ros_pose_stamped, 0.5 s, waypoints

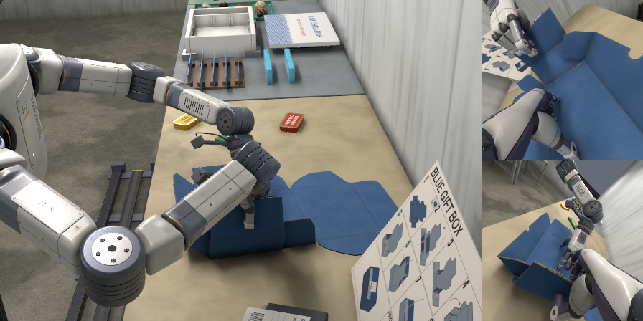R 548 -129 105, 2 8 -100, 5 100 8, 32, tips 16 13 108, 16 78 108, 6 44 74, -10 41 66, -21 40 59. L 569 26 11, 1 1 -100, -18 98 0, 73, tips 15 13 123, 15 -108 123, 6 -44 74, -10 -40 66, -21 -39 60. Base. Camera 419 -1236 843, 10 87 -48, 99 -13 -4
right_pose: {position: {x: 0.5485, y: -0.1287, z: 0.1046}, orientation: {x: 0.027, y: 0.999, z: 0.040, w: 0.007}}
right_gripper: {position: 0.0322}
right_thumb: {thumb_x: 0.0156, thumb_y: 0.0134, thumb_z: 0.1076}
right_index: {index_x: 0.0159, index_y: 0.0776, index_z: 0.1076}
right_middle: {middle_x: 0.0060, middle_y: 0.0435, middle_z: 0.0740}
right_ring: {ring_x: -0.0100, ring_y: 0.0408, ring_z: 0.0660}
right_little: {little_x: -0.0209, little_y: 0.0395, little_z: 0.0589}
left_pose: {position: {x: 0.5692, y: 0.0256, z: 0.0113}, orientation: {x: -0.088, y: 0.996, z: 0.003, w: 0.007}}
left_gripper: {position: 0.0734}
left_thumb: {thumb_x: 0.0150, thumb_y: 0.0126, thumb_z: 0.1227}
left_index: {index_x: 0.0150, index_y: -0.1078, index_z: 0.1228}
left_middle: {middle_x: 0.0058, middle_y: -0.0438, middle_z: 0.0743}
left_ring: {ring_x: -0.0096, ring_y: -0.0399, ring_z: 0.0662}
left_little: {little_x: -0.0211, little_y: -0.0392, little_z: 0.0595}
base: {forward: 0.0000, left: 0.0000, turn_left: 0.000}

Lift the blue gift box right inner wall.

right_pose: {position: {x: 0.5526, y: -0.1409, z: 0.1301}, orientation: {x: 0.031, y: 0.999, z: 0.017, w: -0.001}}
right_gripper: {position: 0.0258}
right_thumb: {thumb_x: 0.0166, thumb_y: 0.0193, thumb_z: 0.1056}
right_index: {index_x: 0.0157, index_y: 0.0780, index_z: 0.1075}
right_middle: {middle_x: 0.0067, middle_y: 0.0435, middle_z: 0.0741}
right_ring: {ring_x: -0.0102, ring_y: 0.0403, ring_z: 0.0665}
right_little: {little_x: -0.0218, little_y: 0.0394, little_z: 0.0599}
left_pose: {position: {x: 0.5683, y: 0.0267, z: -0.0113}, orientation: {x: -0.090, y: 0.996, z: 0.000, w: -0.002}}
left_gripper: {position: 0.0584}
left_thumb: {thumb_x: 0.0194, thumb_y: -0.0045, thumb_z: 0.1268}
left_index: {index_x: 0.0145, index_y: -0.1095, index_z: 0.1217}
left_middle: {middle_x: 0.0058, middle_y: -0.0433, middle_z: 0.0749}
left_ring: {ring_x: -0.0096, ring_y: -0.0399, ring_z: 0.0661}
left_little: {little_x: -0.0209, little_y: -0.0392, little_z: 0.0594}
base: {forward: 0.0000, left: 0.0001, turn_left: 0.000}
